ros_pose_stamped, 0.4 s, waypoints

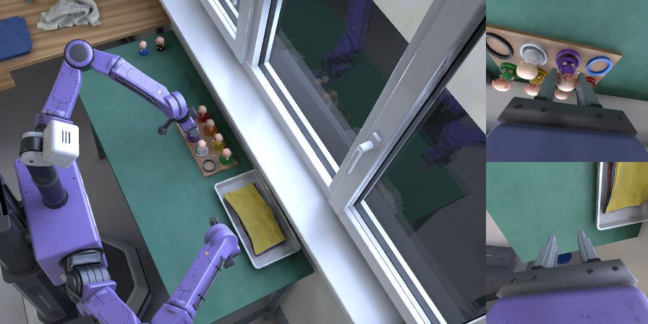R 469 -289 872, 14 2 -99, 99 10 14, 40. L 558 245 809, 37 4 -93, -10 99 0, 39. Base. Camera 167 -734 2410, 28 42 -86, 92 -38 11
right_pose: {position: {x: 0.4692, y: -0.2887, z: 0.8723}, orientation: {x: 0.670, y: 0.739, z: 0.053, w: 0.045}}
right_gripper: {position: 0.0399}
left_pose: {position: {x: 0.5579, y: 0.2450, z: 0.8090}, orientation: {x: -0.050, y: 0.980, z: 0.011, w: 0.192}}
left_gripper: {position: 0.0386}
base: {forward: 0.0000, left: 0.0000, turn_left: 0.000}

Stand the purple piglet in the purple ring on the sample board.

right_pose: {position: {x: 0.4691, y: -0.2887, z: 0.8723}, orientation: {x: 0.670, y: 0.739, z: 0.053, w: 0.045}}
left_pose: {position: {x: 0.5574, y: 0.2450, z: 0.8028}, orientation: {x: -0.050, y: 0.980, z: 0.011, w: 0.192}}
left_gripper: {position: 0.0349}
